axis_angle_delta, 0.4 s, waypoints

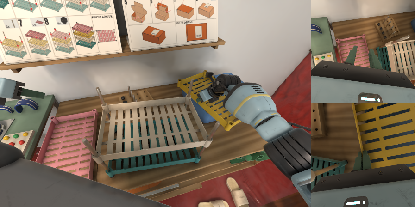R 721 -80 120, 35 34 -87, 70 -71 0, 3. L 368 494 334, 61 4 -79, 8 -100 0, 35. Base. Head 15 46. Camera 162 21 621, 67 18 -72, 26 -97 0

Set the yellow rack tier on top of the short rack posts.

right position: -0.2 -0.4 3.1; rotation: 0.21 0.74 0.64 0.7; gripper: 0.0
left position: 0.0 0.0 0.0
base: 0.0 0.0 0.0
